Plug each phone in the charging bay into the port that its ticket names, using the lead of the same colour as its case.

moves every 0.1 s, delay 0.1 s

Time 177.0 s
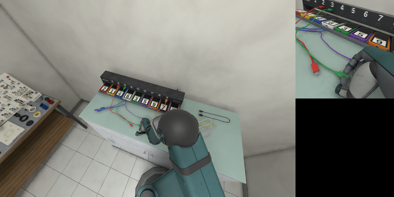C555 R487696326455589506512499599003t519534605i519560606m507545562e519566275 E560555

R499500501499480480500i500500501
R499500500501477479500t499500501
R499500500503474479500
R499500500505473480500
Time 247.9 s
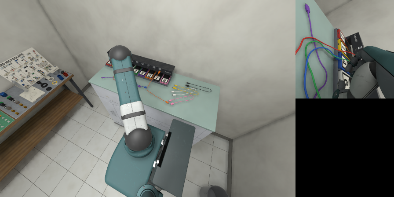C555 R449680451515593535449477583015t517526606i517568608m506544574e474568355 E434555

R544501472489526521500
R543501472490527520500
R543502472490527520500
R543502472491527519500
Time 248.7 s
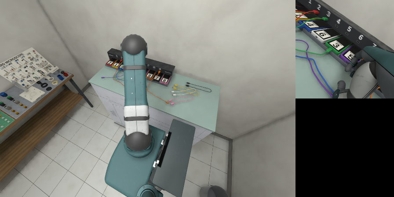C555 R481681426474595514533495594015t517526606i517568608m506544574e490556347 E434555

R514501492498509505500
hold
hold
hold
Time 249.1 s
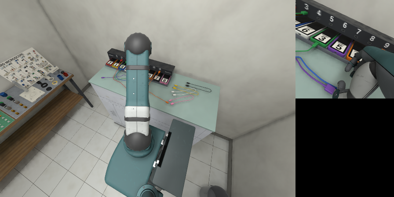C555 R486681423469594515543500590015t517526606i517568608m506544574e492555347 E434555

B499500500
B490500499
B475500498
B462500497
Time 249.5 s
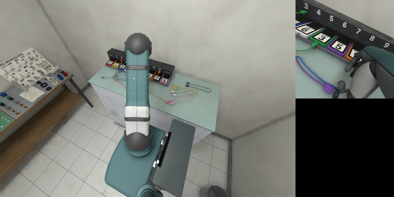C555 R487682423470594515543500590015t517526606i517568608m506544574e495555345 E434555

B459500496
B465500496
B480500498
hold
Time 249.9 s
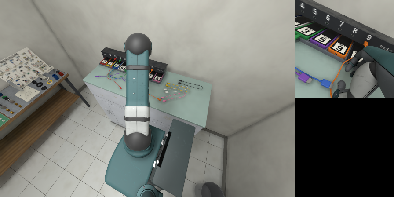C555 R485681423469594515543500590015t517526606i517568608m506544574e491555347 E434555

hold
hold
hold
hold
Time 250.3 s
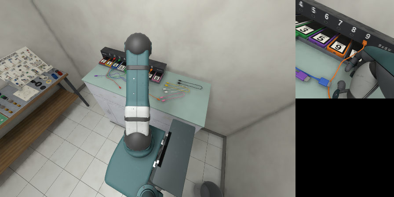C555 R486681423469594515543500590015t517526606i517568608m506544574e492555347 E434555

hold
hold
hold
hold
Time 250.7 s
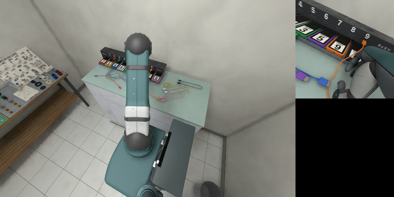C555 R486681423469594515543500590015t517526606i517568608m506544574e492555347 E434555

R492507503500498500500
R483515507499496499500
R477521509499494499500
R477524509500494499500
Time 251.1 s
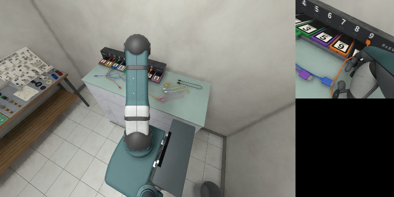C555 R482685425469594513540500592015t517526606i517568608m506544574e489560351 E434555

R484523506
R493520503500499500500
R497515500
R499510500t500505500i500495500
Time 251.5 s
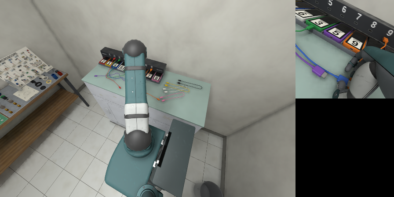C555 R476695427469595511535500594015t517526606i517568608m506544574e487567356 E434555

R500505500
Ri501495500
Ri501495500
R500502500i501495500
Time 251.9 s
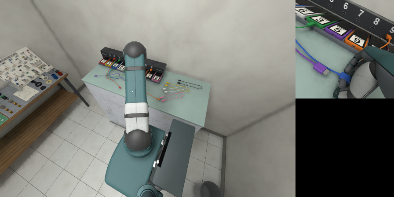C555 R476696427469594512535500594008t518530606i518563608m506544574e487568356 E434555

Rt499502500i500495500
Rt499503500i500495500
Rt500502499i500497499
Rt501509497i502492496m500500497
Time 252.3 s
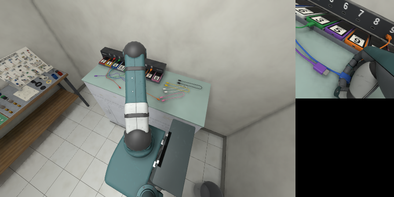C555 R476696427469594512535500594005t518531606i518559608m507544574e487568356 E434555

Rt502514493i503487492
R500501499t501515492i503486491m500500497
R500498500t501516492i503485491m500500497
R500494499m500500497
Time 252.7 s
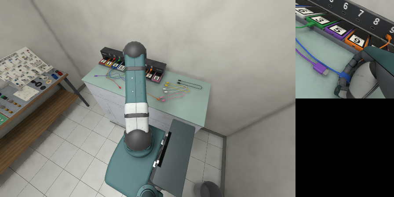C555 R476696427469594512535500594004t519532606i518559608m507544571e487567356 E434555

R499489498500500500500t501514493i503486492m500500497
R498486496t500510495i502489495m500500497
R494489487500498500500t500507496i502492496m500500497
R490494477500497500500m500500497
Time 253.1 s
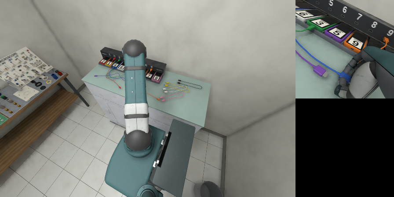C555 R475692426469594512535500594004t519533607i518559608m507544567e486563353 E434555

R489501475m500500497
R490506480500498500500
R493510489
R497512496499499500500m500501499
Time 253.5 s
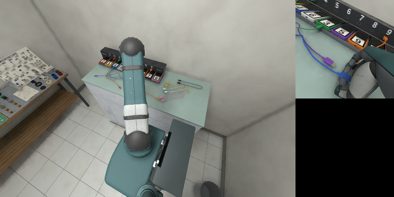C555 R471692417469594511532500595004t519533607i519559609m507544564e484562352 E434555

R499511499
R500508500500500500500t500505498i501493497
R500504500t500502499i500498499
Rt500499500i500501500m500499501
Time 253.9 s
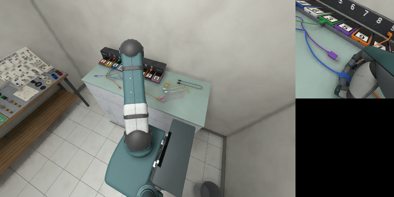C555 R471696416469595510531500595004t519533607i519559608m507545563e484564354 E434555

Rt500497501i500503500
Rt500497500
Rt500498500
R500502500500499499500
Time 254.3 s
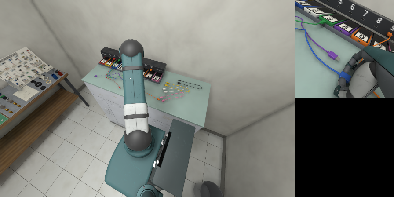C555 R471696416469595510531500595007t519531606i519561608m507544564e484564354 E434555

R499501500498490492500
R499501501496481484500t499499501i499501501
R499501501497475481500
R499501501499473480500
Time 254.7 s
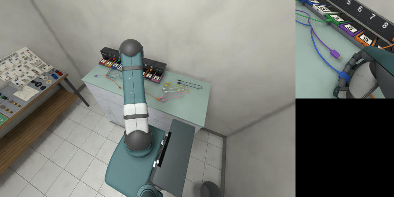C555 R471696416482598503513500599007t519530606i519561608m507544564e483563353 E434555

R498501501501472480500t499499501
R498501500502472480500i500501502
R498501500504472480500
R498502499506473481500
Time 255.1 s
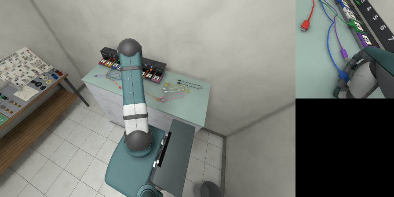C555 R472696417511599504473499596008t518529607i519561608m507544564e482563353 E434555

R498502499508475481500
R498503498510476482500t500501500i500502502
R499503498511478483500
R499503498512480484500
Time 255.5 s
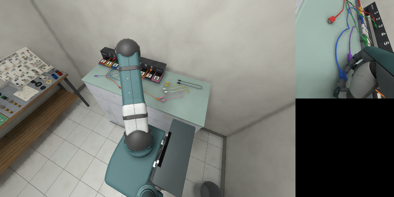C555 R472695417532592524441499581008t518530607i519561608m507544564e480563353 E434555

R500503499514483485500
R500503499515485485500
R500504499515486486500
R500504499514489488500t501500500
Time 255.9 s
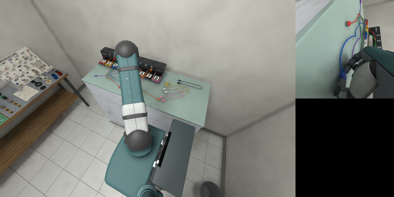C555 R472695418541576551423499564007t518530607i519562609m507544564e478567355 E434555

R500503499509493492500
Rt501499500
Ri501501501
hold
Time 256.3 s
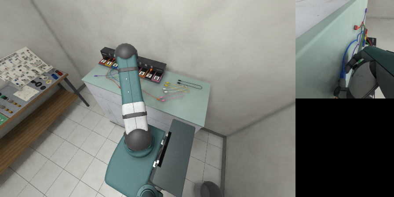C555 R472694418543566562418500557008t519530606i519562609m507544564e477570357 E434555

hold
hold
hold
R501504500502501501500i500501501
